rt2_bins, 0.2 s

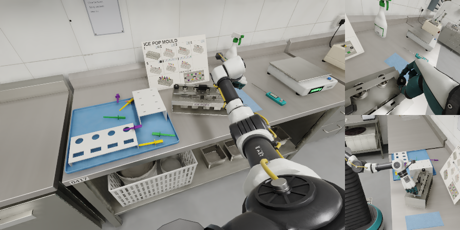R 496 -705 1038, 26 1 -96, 1 -100 -1, 9, tips 8 31 123, 19 65 125, 7 45 63, -10 42 56, -22 42 51. Base. Head -34 45. Camera 61 -52 1562, 59 -40 -70, -56 -83 0

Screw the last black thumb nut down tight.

0 128 128 128 127 129 108 255 129 130 126 129 126 126 128 128 128 128 128 128 128 128 128 128 128 128 128 128
